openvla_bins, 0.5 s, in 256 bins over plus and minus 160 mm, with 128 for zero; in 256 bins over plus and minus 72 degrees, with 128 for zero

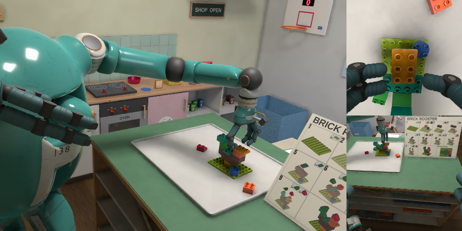R -163 -3 457, 66 25 71, 64 31 -70, 126, tips 0 -75 146, 12 74 147, -12 74 147. L 227 103 1074, -5 93 37, -79 19 -58, 39, tips 0 29 130, 12 -27 131, -12 -27 131. Base. Camera 591, 6 -92 -38

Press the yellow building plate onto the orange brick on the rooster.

128 128 128 128 128 128 255 128 128 128 128 128 128 128 128 128 128 129 129 128 127 128 22 128 123 128 128 136 128 128 136 128 128 128 128
